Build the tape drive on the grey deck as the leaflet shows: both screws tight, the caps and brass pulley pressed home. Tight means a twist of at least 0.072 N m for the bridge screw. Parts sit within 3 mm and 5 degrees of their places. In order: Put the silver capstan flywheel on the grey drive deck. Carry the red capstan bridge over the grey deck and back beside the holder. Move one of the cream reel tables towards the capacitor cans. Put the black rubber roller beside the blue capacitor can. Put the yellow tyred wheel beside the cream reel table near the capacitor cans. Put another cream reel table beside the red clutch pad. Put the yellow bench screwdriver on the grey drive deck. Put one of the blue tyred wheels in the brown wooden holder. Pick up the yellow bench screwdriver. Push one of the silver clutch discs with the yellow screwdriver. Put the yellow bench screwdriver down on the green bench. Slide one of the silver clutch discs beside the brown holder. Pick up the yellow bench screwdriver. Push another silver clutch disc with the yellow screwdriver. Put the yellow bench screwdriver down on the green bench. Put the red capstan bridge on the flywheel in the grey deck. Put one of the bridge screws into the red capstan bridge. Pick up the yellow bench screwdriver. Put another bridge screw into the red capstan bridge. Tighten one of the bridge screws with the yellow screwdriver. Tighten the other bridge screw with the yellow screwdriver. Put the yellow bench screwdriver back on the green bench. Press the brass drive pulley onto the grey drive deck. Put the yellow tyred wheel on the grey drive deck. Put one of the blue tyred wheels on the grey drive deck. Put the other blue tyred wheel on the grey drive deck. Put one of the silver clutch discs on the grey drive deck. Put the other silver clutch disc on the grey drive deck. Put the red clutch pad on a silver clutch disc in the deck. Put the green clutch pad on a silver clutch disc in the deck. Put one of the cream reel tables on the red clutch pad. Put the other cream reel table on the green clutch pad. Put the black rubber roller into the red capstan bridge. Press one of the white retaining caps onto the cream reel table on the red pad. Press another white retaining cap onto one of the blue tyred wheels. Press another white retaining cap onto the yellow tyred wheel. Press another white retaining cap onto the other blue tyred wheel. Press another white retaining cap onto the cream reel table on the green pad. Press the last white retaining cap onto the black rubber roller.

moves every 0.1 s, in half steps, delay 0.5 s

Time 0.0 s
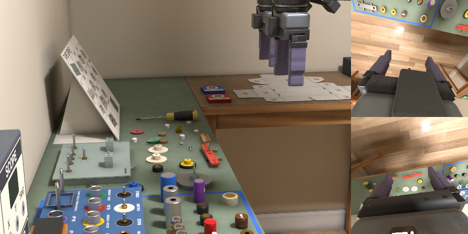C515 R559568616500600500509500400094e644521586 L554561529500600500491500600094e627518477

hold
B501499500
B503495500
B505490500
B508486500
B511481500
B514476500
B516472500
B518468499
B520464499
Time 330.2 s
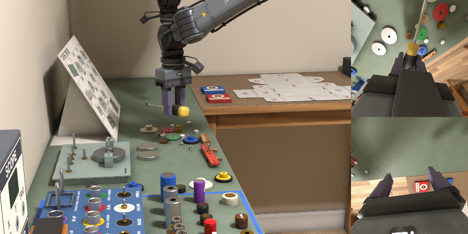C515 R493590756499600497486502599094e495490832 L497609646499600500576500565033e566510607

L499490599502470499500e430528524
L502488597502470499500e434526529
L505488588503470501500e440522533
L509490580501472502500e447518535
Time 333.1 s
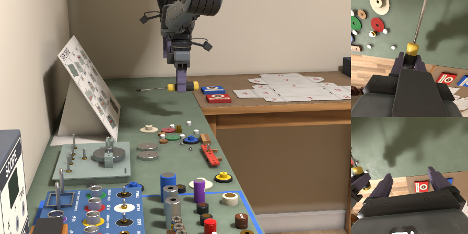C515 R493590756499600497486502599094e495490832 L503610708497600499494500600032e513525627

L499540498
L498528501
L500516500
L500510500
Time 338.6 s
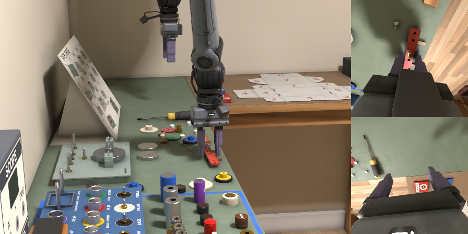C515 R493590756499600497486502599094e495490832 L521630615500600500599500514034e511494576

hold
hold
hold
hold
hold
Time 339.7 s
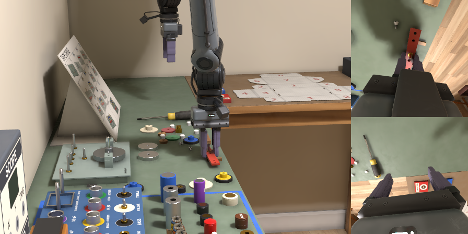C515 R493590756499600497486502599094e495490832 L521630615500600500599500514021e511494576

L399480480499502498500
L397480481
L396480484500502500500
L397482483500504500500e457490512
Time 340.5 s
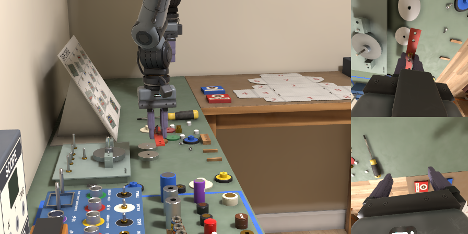C515 R493590756499600497486503599094e495490832 L481614608500600500599500511021e500481570

L463502493
L486512497
L497510499
L498504501
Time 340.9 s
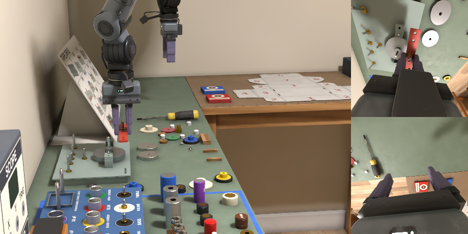C515 R493590756499600497486503599094e495489832 L462611605500600500600500509021e493480573

hold
hold
hold
hold
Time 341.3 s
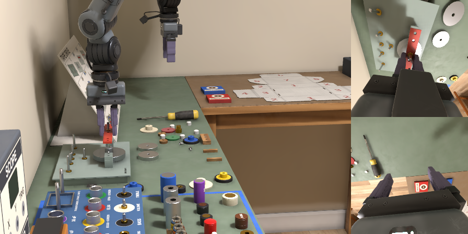C515 R493590756499600497486502599094e495490832 L455612604500600500600500509021e489481575

L500502500
L500506500500498500500
L500508500
L500510500
L500510500
L500510500
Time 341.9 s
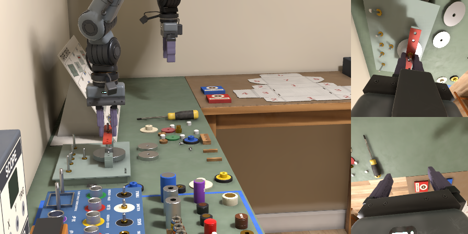C515 R493590756499600497486503599094e495490832 L455612604500600500600500509021e488481576

L500510500
L500512500
L500512500
L500510500
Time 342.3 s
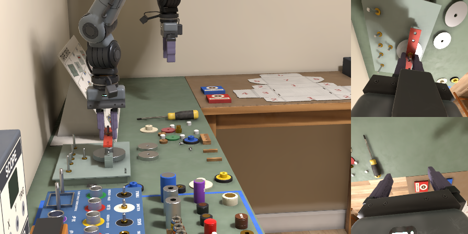C515 R493590756499600497486503599094e495490832 L455614604500600500600500509021e488482576

L500510500
L500510500
L498510501
L498510501
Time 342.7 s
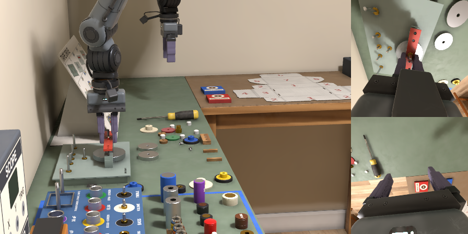C515 R493590756499600497486502599094e495490832 L455616604500600500600500510021e488484578

L497508499
hold
hold
hold
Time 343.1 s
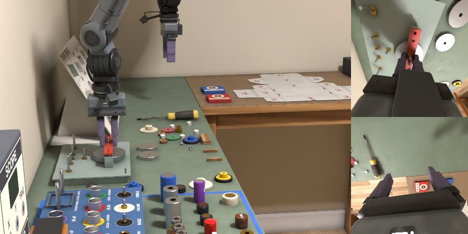C515 R493590756499600497486503599094e495490832 L455619604500600500600500509021e487486580

R500504496
R504514483499502498500
R508524471499504496500e486528475
R510534460499506496500e480536463
R511540449500508496500e477546451
R513544439500508494500e475550439
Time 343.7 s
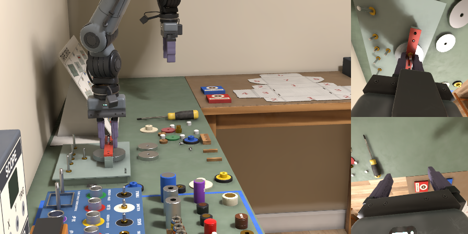C515 R493591756499600497486502599094e495490832 L455620604500600500600500509021e487486580

R515546432500506496500e469550430
R515546426501506497500e468550420
R513544422501506497500e470548415
R510540424502504499500e471542411
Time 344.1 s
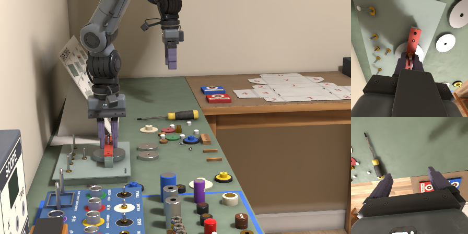C515 R495598747502600497491503600094e491498823 L455620604500600500600500509021e487486580

R507534427503502501500e472532410
R504528430503502503500e476524413
R500522438501502504500e479518422
R498518449501502504500e484514434
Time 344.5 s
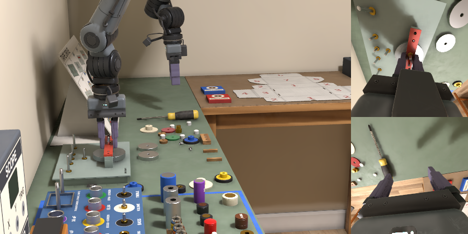C515 R498607733504600497495503600094e486507811 L455620604500600500600500509021e487486580

R496512461501502504500e488508447
R495506470501502504500e492504460
R498504484
hold
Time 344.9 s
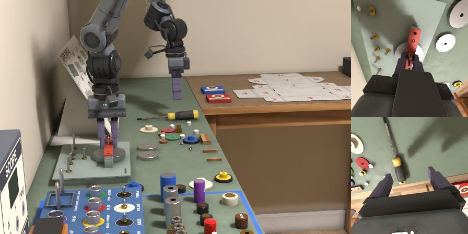C515 R499615715503600499497501600094e479515787 L455620604500600500600500509021e487486580

hold
hold
hold
L500500500
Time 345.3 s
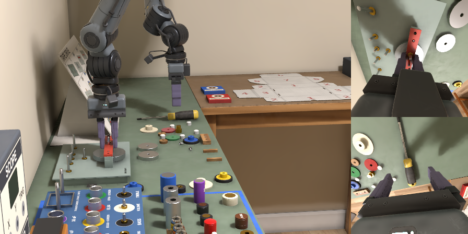C515 R499617709500600500499500600094e477517778 L455620604500600500600500509021e487486580

hold
L500500500500500500500
hold
L500500500500500500510
L500500500500500500509
hold
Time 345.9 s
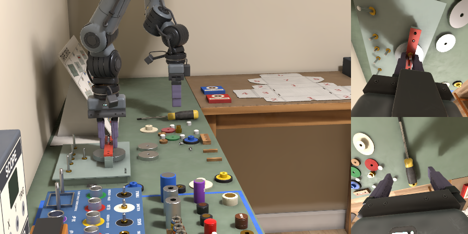C515 R499617709500600500499500600094e477517778 L455620604500600500600500509021e487486580

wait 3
L500490500
L500466500500498500500
L505450502500488500500
L518454513500468500500
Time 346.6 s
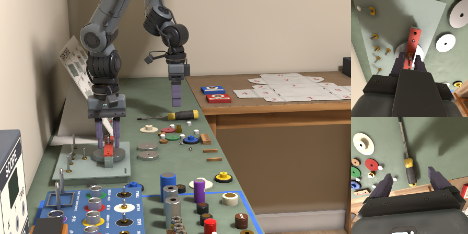C515 R499617709500600500499500600094e477517778 L455620604500600500600500509031e487486580

L533472526500448500490
L543494535500434500500
L545506539500426500500e523514498
L546510538500422500500e522516500
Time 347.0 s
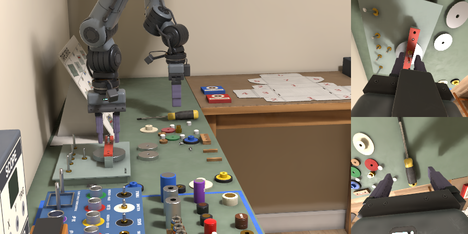C515 R499617709500600500499500600094e477517778 L455614604500600500599500511030e488484578

L546510538500420500500
R500500500 L548510537500420500500
L546508538500422500500
L546508538500422500500
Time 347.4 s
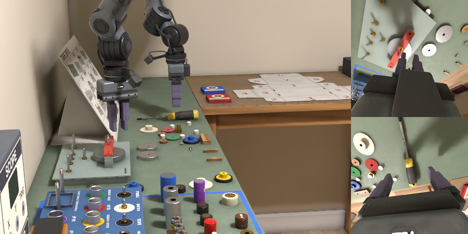C515 R499617709500600500499500600094e477517778 L463610610500600500586500551020e494482573

L546510538501422502500e526520505
L547510540501422502500
L548510537500420500500
L548510537502422499500
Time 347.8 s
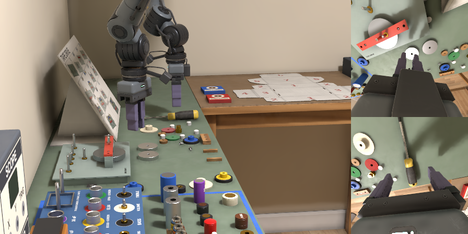C515 R499617709500600500499500600094e477516778 L473612619500600499541500591020e500486574

L546510538502422499500
L546508536500424500500e530522510
L544508537500428500500e528520511
L537512531500436500500
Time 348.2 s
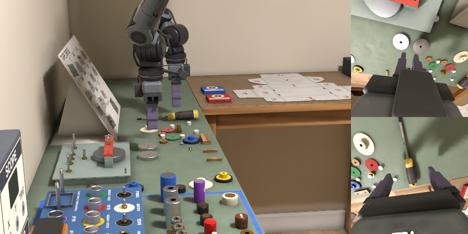C515 R499617709500600500499500600094e477516778 L485614628500600500474500596020e508493575

L531520525500448500500e539524517
L519534516500468500500e538528522
L511540507500484500500e528526524
L503530503e517518517
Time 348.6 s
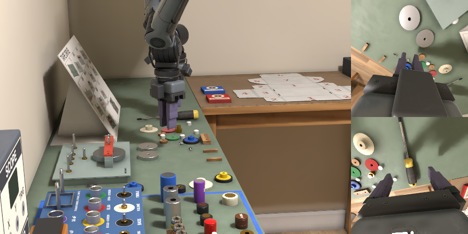C515 R499617709500600500499500600094e477517778 L494616635500600500430500571020e514497577

L500518500e511510511
L500508500500500500500
hold
hold
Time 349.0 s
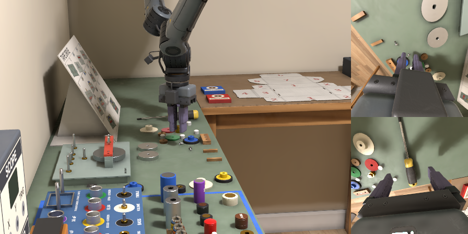C515 R499617709500600500499500600094e477516778 L500622640500600500410500544020e522502581

hold
hold
L498510501500510500500
L498520501501520502500
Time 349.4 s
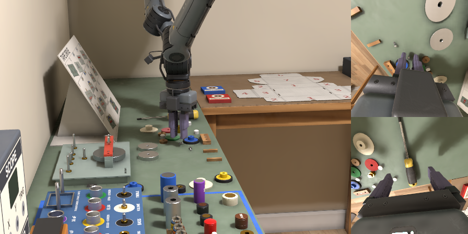C515 R499617709500600500499500600094e477516778 L500625640500600500409500542020e524505584

L498524501501516502500
L500522500
L500516500
L500510500
L501508502
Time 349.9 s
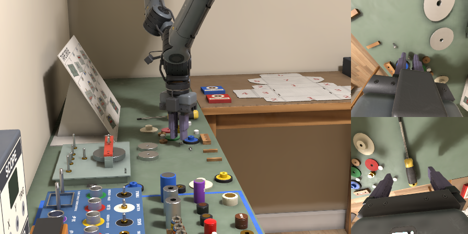C515 R499617709500600500499500600094e477516778 L500627640500600500413500549020e523506585

L500508500
L500506500
L500506500
L500506500500500500480
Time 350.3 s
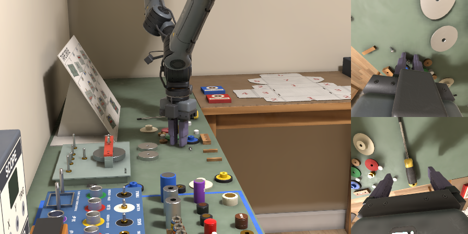C515 R499617709500600500499500600094e477516778 L500631640500600500414500551020e523507586

hold
hold
hold
L498506501500500500500
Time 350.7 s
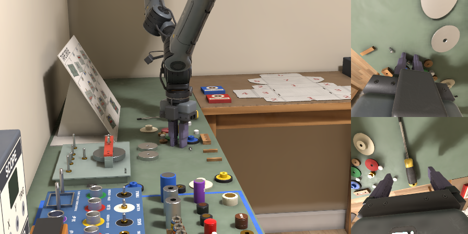C515 R499617708500600500499500600094e477516778 L500632641500600500414500551020e523508588

hold
hold
hold
L488482496493500505500
L472458489484498508500
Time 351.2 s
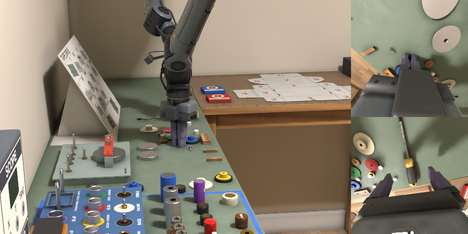C515 R499617708500600500499500600094e477516778 L500632640500600500414500551008e523508587

L442456471464496518500e480498497
L413462456447496529500e454512519
L400462455437496532500e427520538
L400462450433494532500e405520553
L400458450431496532500
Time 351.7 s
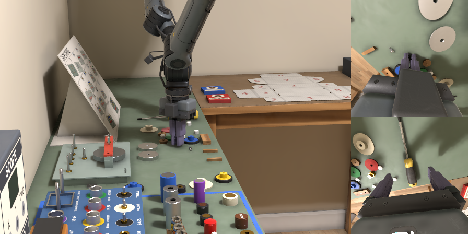C515 R499617709500600500499500600094e477516778 L498628639497600494414500551008e523507586

L403456453432496530500
L414460460442496526500
L428466467451498523500
L441474473460498517500
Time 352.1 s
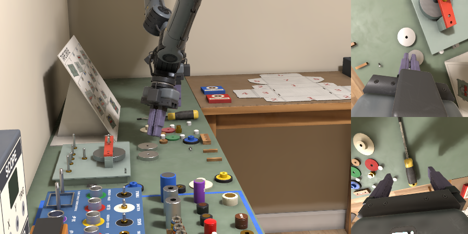C515 R499617709500600500499500600094e477517778 L477620629477585452412502547008e508510593

L457486482468498512500
L478502491481500507500
L493512498
L500512500
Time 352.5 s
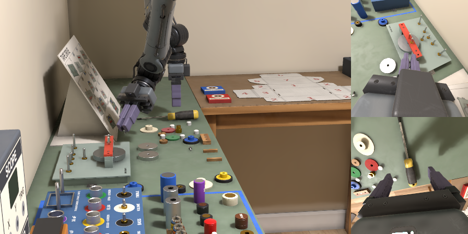C515 R499617709500600500499500600094e477517778 L458611620464549421410504544008e492513609

L499506498
hold
hold
hold
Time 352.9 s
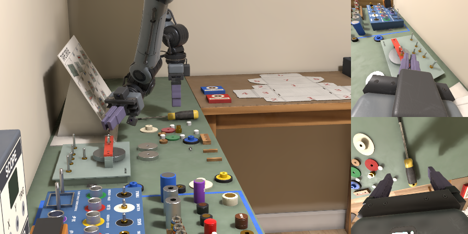C515 R499617709500600500499500600094e477517778 L452610618462534414409505542008e490516618

L501504502
L501508502
L501508502
L500504500
L500502500
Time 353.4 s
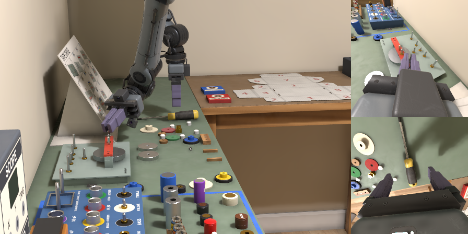C515 R499617709500600500499500600094e477517778 L452611618462534414410505542008e491516619

L500502500
L500502500
hold
hold
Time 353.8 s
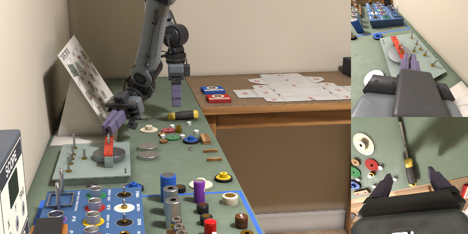C515 R499617709500600500499500600094e477517778 L452612618462534414410505542008e491517620

L500502500
L500504500
L500506500
L500506500
L500506500
hold
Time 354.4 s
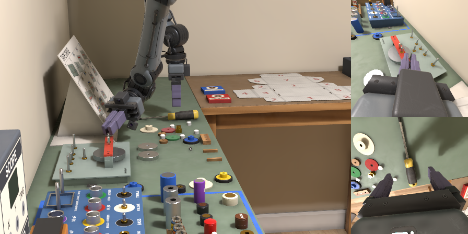C515 R499617709500600500499500600094e477517778 L452613618462534414410505542008e491517621

L500500500
hold
hold
hold
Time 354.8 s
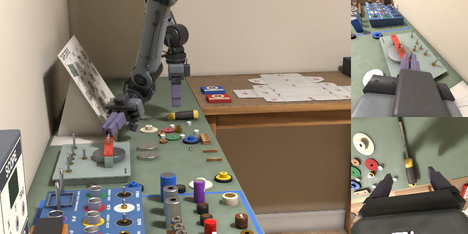C515 R499617709500600500499500600094e477517778 L452614618462534414410505542008e492518622

hold
hold
R503518501500500500460 L500500500500500500511
R503538503500500500460 L501498502
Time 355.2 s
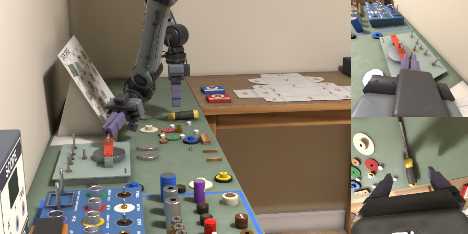C515 R499617709500600500499500600094e477517778 L452614618462534414410505542008e492518622

R503548501500500500460 L504490509
R502548499 L507480519
R503536501 L510462522506504498500
R501524502500500500464 L509462512514512492500
R499516496 L511484502530524482500
R499510498 L523510510544538470500
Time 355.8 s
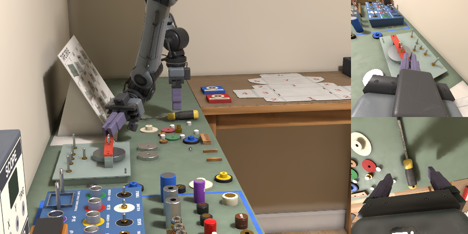C515 R499623709500600500499500600094e478518776 L452614618462534414410505542008e492518621

R502508499 L532522516550544462500
R500504500500500500460 L535522519550544458500
R498500501500500500460 L537518518546544453500e518438416
R498500501500500500468 L539518519540546448500e523444430
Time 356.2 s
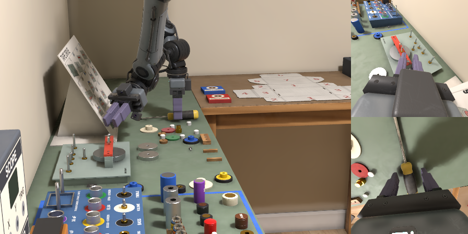C515 R499630709500600500499500600046e479518773 L454607621458543420413505549019e488511607

L541516519533550447500e517454449
R500500500 L547514517526556450500e501464470
L552514513517564459500e489474487
L555514511508572471500e482484498
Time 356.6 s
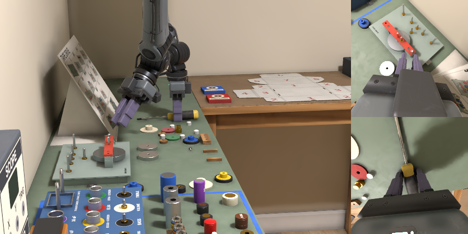C515 R499632709500600500499500600032e479519772 L460611624455576453432505573019e488500592

L557514509502576482500e492494501
L553514510500578489500e509504496
L555514509500578494500e519510495
L553512510500578496500e518510497
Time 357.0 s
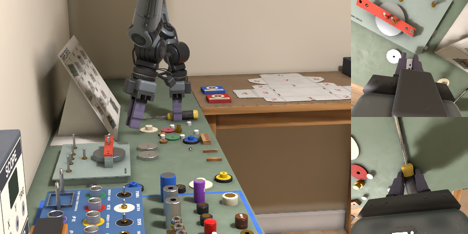C515 R499632709500600500499500600031e479519772 L470614629478597488467504594019e491490580

L555512509498580494500e519512499
L552514508498580494500e520514501
L554514507498580494500e518516504
L552512506497576497500e515516505
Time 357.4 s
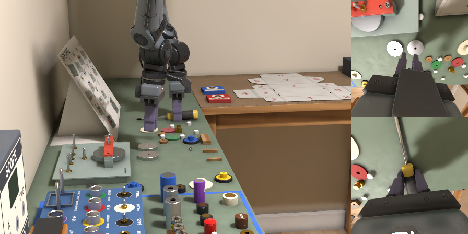C515 R499632709501600500499500600031e479519772 L482617631491600499524503597019e490488580

L545510506497570497500e509514507
L541508506497562497500e507514508
L531508503497548499500e510512505
L527508503497536499500e507510506
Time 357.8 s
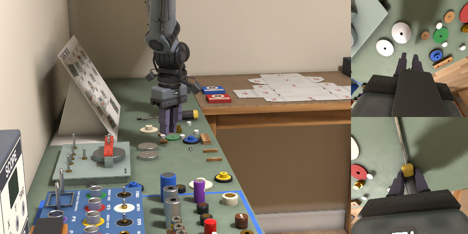C515 R499632709501600500499500600031e479519772 L494620633496600503576501565019e494491579

L513510501498522501500e503510507
L505514502500510500500e507510506
L502510499e511508502
L500504500e512504498
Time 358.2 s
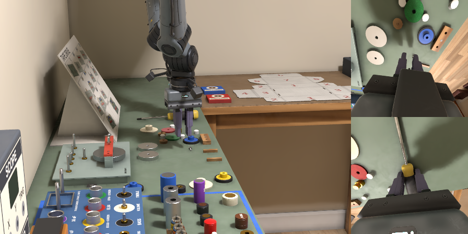C515 R499632709501600500499500600031e479519772 L505622634500600501599500513019e497495581

hold
hold
hold
L498506501498482501500
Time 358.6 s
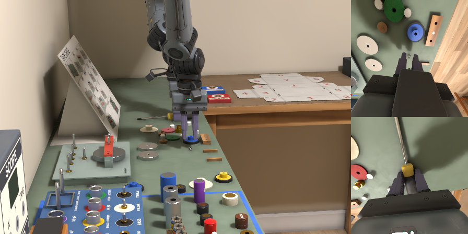C515 R499632709501600500499500600031e479519772 L508625635500600500600500498019e499497582

L498516501498468501500
L501526502500474500500
L500528500500488500500
L500522500500496500500
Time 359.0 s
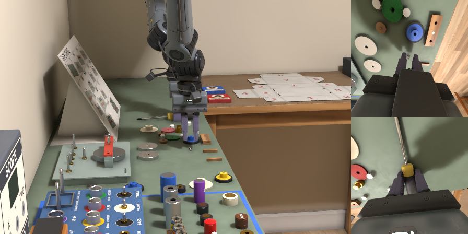C515 R499632709501600500499500600031e479519772 L508625635501600501600500498019e500497582

L500512500
L500506500
L500506500500500500481
L500504500
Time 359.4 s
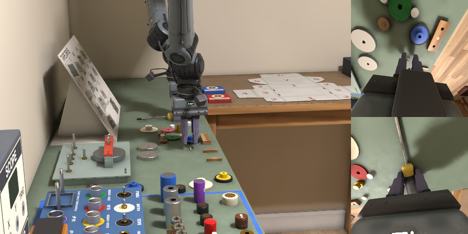C515 R499632709500600500499500600031e479519772 L508629635500600500599500515019e502501584

hold
hold
hold
hold
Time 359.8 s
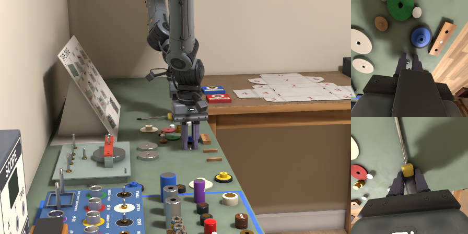C515 R499632709500600500499500600031e479519772 L508632635500600500599500516019e502502585

hold
hold
L497480497504494500500
L488458490510484503500
